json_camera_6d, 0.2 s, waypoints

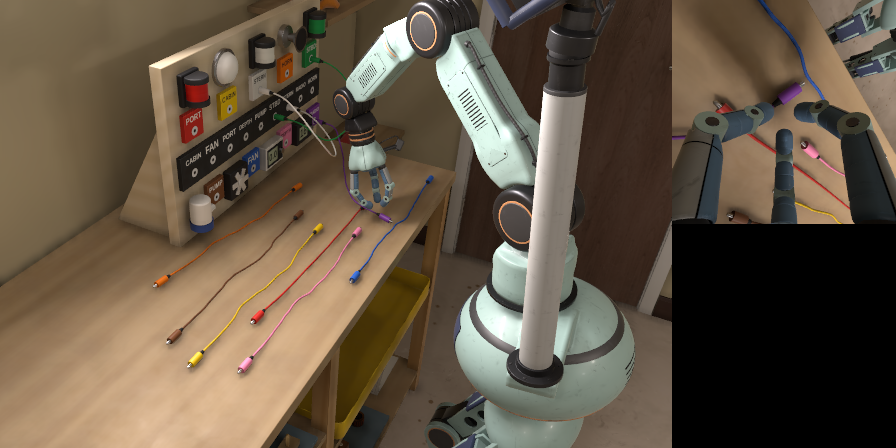R 98 -57 1576, 23 90 37, -13 41 -90, 23, tips 0 -20 147, 17 10 147, -16 10 146. Base. Camera 877, 4 -83 -56
{"arm": {"position": [0.098, -0.057, 1.576], "rotation": [0.965, -0.156, -0.212, -0.133, 0.405, -0.904], "gripper": 0.023, "thumb": [0.000, -0.020, 0.147], "index": [0.017, 0.010, 0.147], "middle": [-0.016, 0.010, 0.146]}, "base": [0.000, 0.000, 0.000]}

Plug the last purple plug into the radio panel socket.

{"arm": {"position": [0.098, -0.057, 1.577], "rotation": [0.965, -0.154, -0.211, -0.133, 0.404, -0.905], "gripper": 0.023, "thumb": [0.000, -0.020, 0.147], "index": [0.017, 0.009, 0.147], "middle": [-0.016, 0.010, 0.146]}, "base": [-0.001, 0.000, 0.000]}
